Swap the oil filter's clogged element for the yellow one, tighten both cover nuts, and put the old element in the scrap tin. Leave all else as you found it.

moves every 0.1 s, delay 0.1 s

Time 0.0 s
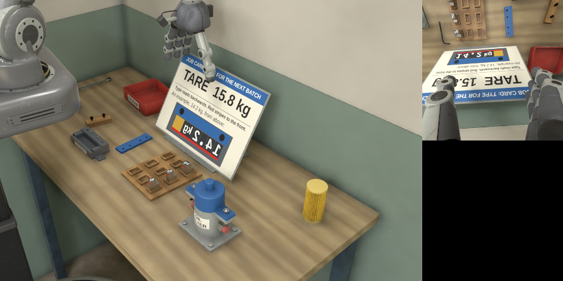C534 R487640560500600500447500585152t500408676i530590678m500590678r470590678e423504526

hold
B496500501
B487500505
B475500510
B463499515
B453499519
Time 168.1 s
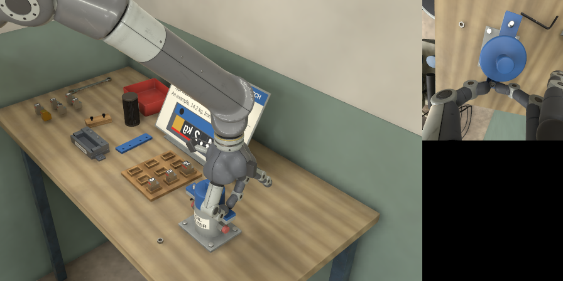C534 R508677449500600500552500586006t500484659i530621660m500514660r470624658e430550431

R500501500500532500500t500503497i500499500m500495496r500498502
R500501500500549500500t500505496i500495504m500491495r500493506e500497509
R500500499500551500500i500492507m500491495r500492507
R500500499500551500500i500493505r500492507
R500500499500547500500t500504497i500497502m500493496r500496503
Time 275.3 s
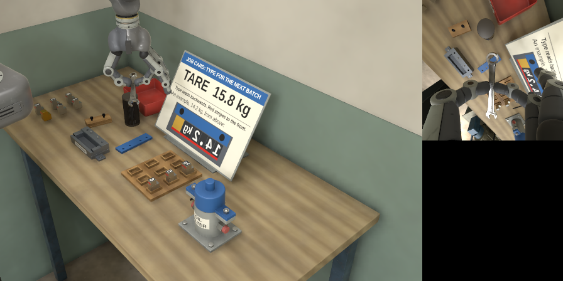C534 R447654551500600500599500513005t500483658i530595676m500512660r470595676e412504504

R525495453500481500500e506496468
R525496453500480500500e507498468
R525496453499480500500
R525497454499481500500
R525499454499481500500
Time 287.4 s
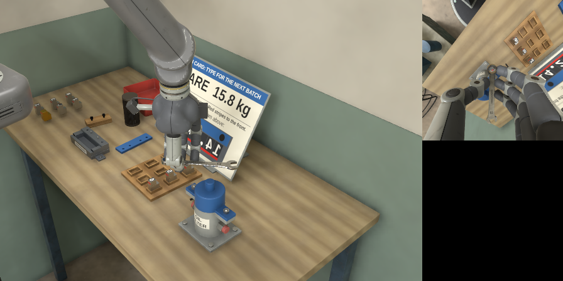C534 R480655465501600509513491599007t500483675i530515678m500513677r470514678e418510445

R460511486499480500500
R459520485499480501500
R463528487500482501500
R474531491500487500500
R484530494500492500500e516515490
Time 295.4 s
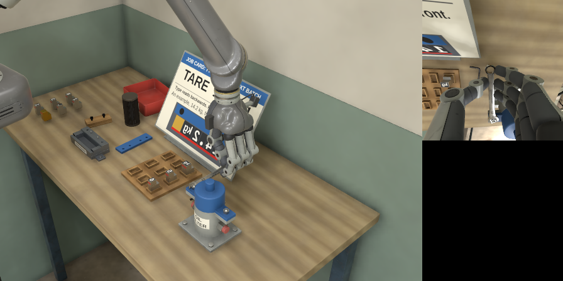C534 R511677490505600494560493421008t500481676i530512677m500512677r470514677e445532505

R507499491499504499500i500495499
hold
hold
R505499493500502500500
R506499492500504500500
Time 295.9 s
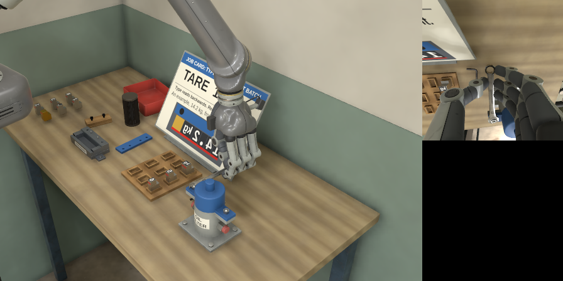C534 R513677489505600494555492417008t500480676i530512677m500512677r470514677e446533505

R506499492499503499500
hold
hold
R505499493499503500500
R506499491499504500500
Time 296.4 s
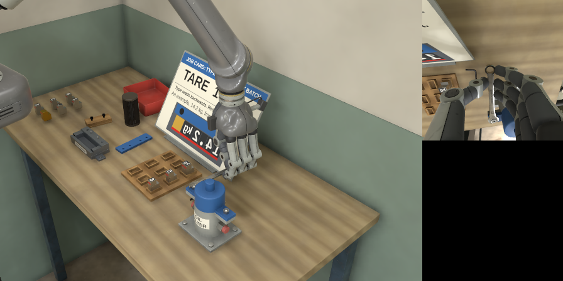C534 R513677488505600494552492415008t500480676i530511677m500512677r470514677e446534505

hold
hold
hold
R505500492499503499500
R506500490499505499500
hold
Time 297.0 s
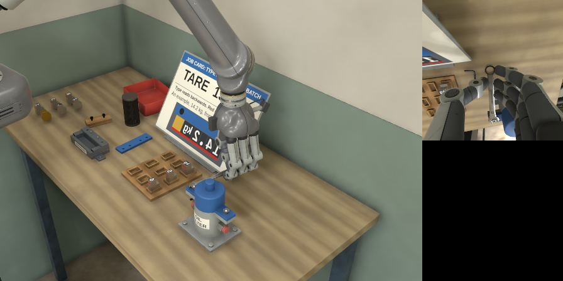C534 R514677487505600493548492413008t500480676i530511677m500511677r470514677e447534506

R504499493
Ri500495497m500496499
hold
R504499493500501500500
R505499492500503500500
R505499490499504500500
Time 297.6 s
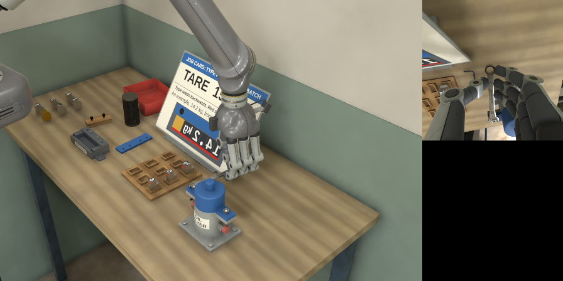C534 R514677486504600494546493412008t500480676i530511677m500511677r470514677e447535505

R505499491
hold
R504499493499501499500
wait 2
R505499491499503499500
R505499490499504499500
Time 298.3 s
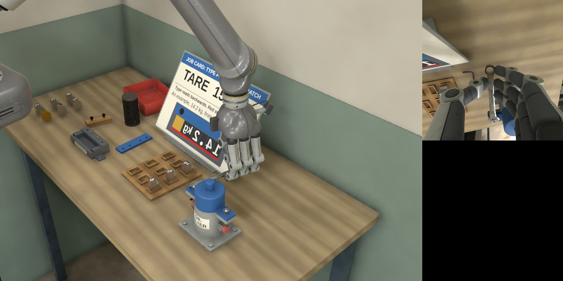C534 R515677486504600493544492410008t500480676i530511677m500511677r470514677e447535506

R505499491499503500500
hold
Rt500522490i500496499
hold
R504499492
R505499490500503499500
R505499489500504499500
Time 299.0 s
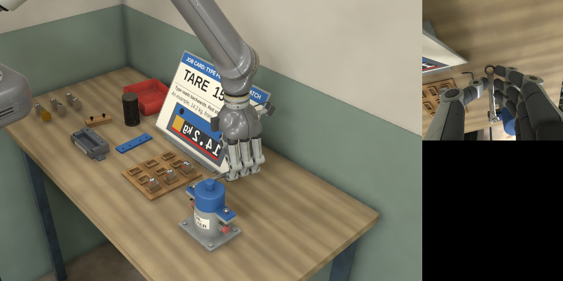C534 R515677485503600493541492409008t500480676i530511677m500511677r470514677e447536506

R505499490499503500500
R504499492
hold
hold
R504499491499503499500
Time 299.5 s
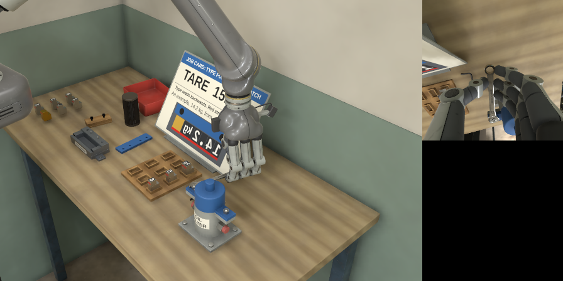C534 R516677484503600493538493408008t500480676i530511677m500511677r470514677e448536505

R505499489499504499500
R505499490499503500500
R504500491499502500500
hold
hold
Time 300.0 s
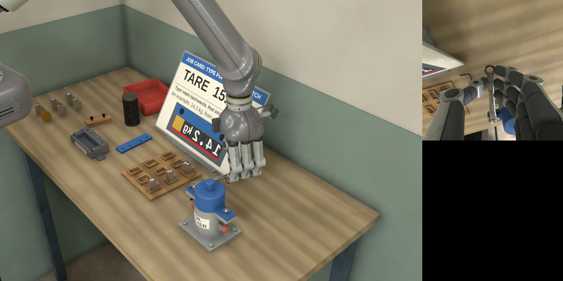C534 R516677483503600493534493406008t500480676i530511677m500511677r470514677e448537506

R504499491499503500500
R505499489499504500500
R504499490499503499500
hold
hold
hold
